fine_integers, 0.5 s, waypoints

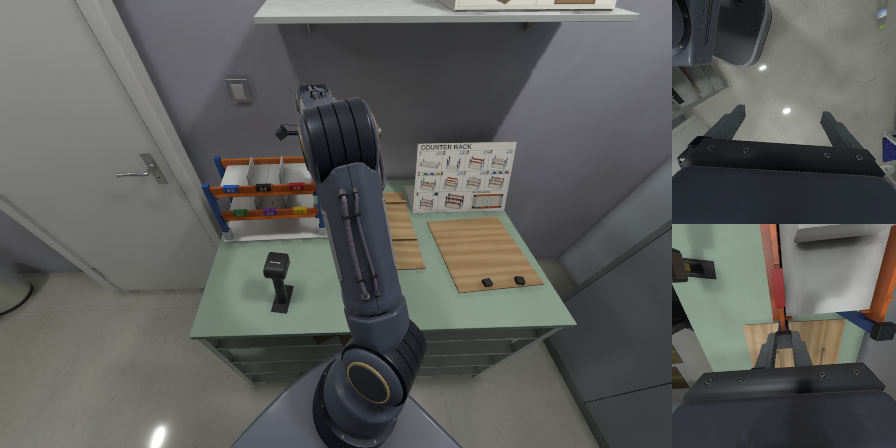R 491 -450 258, 0 -1 -100, 75 -66 1, 21. L 90 441 252, 0 0 -100, -34 94 0, 110. Base. Head -45 48. Camera 26 -55 743, 47 -47 -75, -71 -71 0
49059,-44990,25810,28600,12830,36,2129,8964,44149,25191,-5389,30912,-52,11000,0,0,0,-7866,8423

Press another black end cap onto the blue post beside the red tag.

48995,-45003,25747,28609,12820,-22,3829,9014,44084,25245,-5388,30909,-42,11000,2,1,-2,-7844,8423
